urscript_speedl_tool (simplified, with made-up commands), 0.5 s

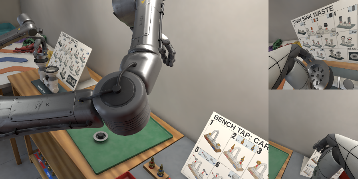R 79 353 770, 0 100 0, 89 0 47, 104, tips 9 -10 133, 25 112 135, 7 113 135, -11 113 131. L -564 625 1434, -3 98 -17, -15 -17 -97, 83, tips 10 -1 134, 26 -100 135, 7 -100 135, -11 -47 61. Base. Camera 843, 3 51 86, 100 -5 0

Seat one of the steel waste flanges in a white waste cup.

right: speedl(in_tool([0.000, 0.000, 0.000, 0.00, 0.00, 0.00]), a=5)
right: rq_move(0)
right: set_thumb([0.000, 0.000, 0.000])
right: set_index([0.000, 0.000, 0.000])
right: set_middle([0.000, 0.000, 0.000])
right: set_ring([0.000, 0.000, 0.000])
left: speedl(in_tool([0.002, 0.001, 0.011, 0.01, 0.01, 0.00]), a=5)
left: rq_move(87)
left: set_thumb([0.000, 0.000, 0.000])
left: set_index([0.000, 0.000, 0.000])
left: set_middle([0.000, 0.000, 0.000])
left: set_ring([0.000, 0.000, 0.000])
set_base([0.000, 0.000, 0.000])
